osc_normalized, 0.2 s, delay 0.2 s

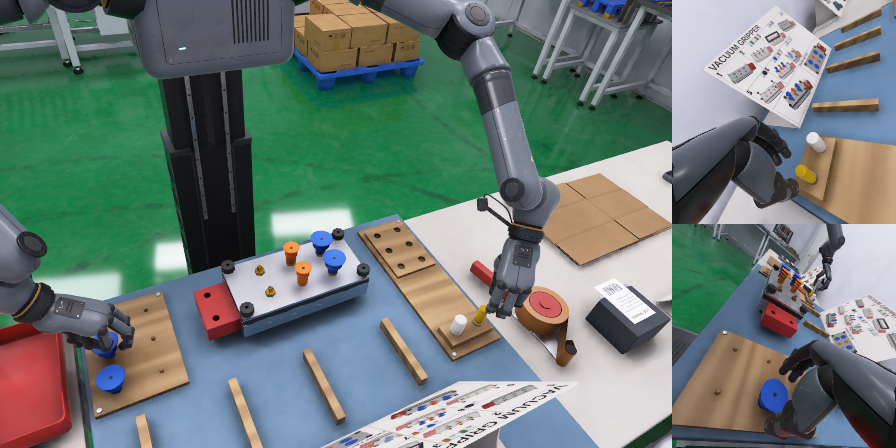R 363 -333 66, -1 1 -100, 35 94 1, 58, tips 16 9 124, 27 84 125, 6 84 125, -13 40 67. L 606 376 108, 0 0 -100, -76 65 1, 30, tips 17 -24 124, 26 -70 125, 6 -70 124, -13 -40 67. Base. Camera 937 -230 821, -62 39 -68, 46 88 9

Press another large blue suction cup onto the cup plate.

[-0.006, 0.003, -0.016, 0.000, 0.000, 0.000, 0.03, 0.000, 0.019, 0.000, -0.006, -0.012, 0.000, 0.000, -0.013, 0.000, 0.000, 0.000, 0.000, 0.000, 0.000, 0.000, 0.000, 0.000, 0.000, 0.38, 0.000, 0.000, 0.000, 0.000, 0.000, 0.000, 0.000, 0.000, 0.000, 0.000, 0.000, 0.000, 0.000, 0.000, 0.000]
